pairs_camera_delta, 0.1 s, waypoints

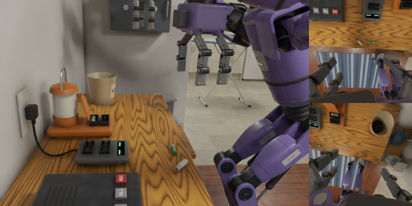R -48 -284 1012, -5 95 32, -11 -32 94, 128. L 95 -61 633, -5 95 32, -37 -32 87, 128. Camera 386, 5 -95 -32

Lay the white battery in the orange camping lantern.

R: position x=+0 y=+0 z=+0 | L: position x=-3 y=+29 z=+0 rotation rx=+0.2 ry=-6.1 rz=-2.0
